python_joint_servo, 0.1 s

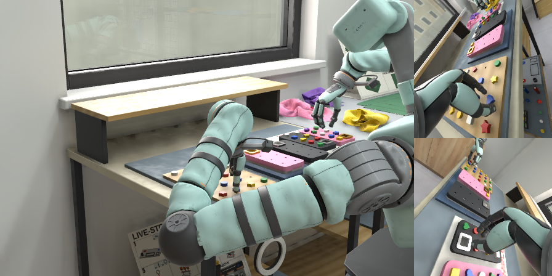R joints 124 109 -97 113 147 -66 -22, 517 -314 85, 1 2 -100, 49 87 2, 15, tips 12 25 104, 18 53 105, 3 53 106. L joints 66 59 -21 130 104 -101 50, 498 121 33, 1 -2 -100, -60 80 -2, 14, tips 13 -20 105, 13 -58 105, 6 -36 62. Torso joints 65. Base. Camera -217 1031 479, 64 -72 -28, -75 -66 0
right.servo_j([2.171, 1.901, -1.688, 1.969, 2.560, -1.145, -0.384])
right.gripper.move(0.015)
right.move_thumb(0.012, 0.025, 0.104)
right.move_index(0.018, 0.053, 0.105)
right.move_middle(0.003, 0.053, 0.106)
left.servo_j([1.145, 1.025, -0.370, 2.277, 1.820, -1.759, 0.868])
left.gripper.move(0.014)
left.move_thumb(0.013, -0.020, 0.105)
left.move_index(0.013, -0.058, 0.105)
left.move_middle(0.006, -0.036, 0.062)
torso.move(0.065)
base.move(0.000, 0.000, 0.000)

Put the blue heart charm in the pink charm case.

right.gripper.move(0.016)
right.move_middle(0.003, 0.053, 0.105)
left.servo_j([1.147, 1.024, -0.374, 2.278, 1.818, -1.760, 0.872])
left.gripper.move(0.013)
left.move_thumb(0.013, -0.023, 0.105)
left.move_index(0.013, -0.056, 0.105)
